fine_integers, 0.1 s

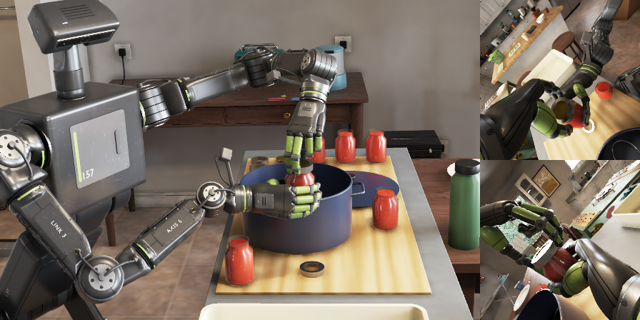R 468 266 1024, 14 99 -9, 99 -14 0, 50, tips 16 13 124, 20 78 125, 4 78 125, -13 80 121, -27 82 109. L 466 248 1084, -4 1 -100, -27 96 3, 64, tips 15 -7 124, 24 -86 125, 6 -87 125, -10 -41 63, -21 -40 57. Base. Camera 1293 -1065 1634, -57 75 -33, 81 59 -5
46801,26602,102443,-13866,-11994,-12661,4992,1640,1311,12410,2028,7787,12508,422,7819,12522,-1304,8009,12079,-2712,8205,10870,46608,24816,108396,4232,-30723,-318,6447,1481,-684,12423,2358,-8602,12531,642,-8659,12492,-988,-4071,6322,-2143,-3956,5701,0,0,0

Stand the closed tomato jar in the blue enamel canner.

46702,26622,102544,-13880,-12015,-12650,3494,1740,4911,11510,2056,5935,12215,488,6538,12216,-1202,7373,11964,-2608,7987,10882,46480,24816,108427,10552,-29189,-418,6437,1491,-676,12424,2356,-8658,12531,627,-8596,12491,-990,-4028,6508,-2147,-3958,5863,-1,0,0
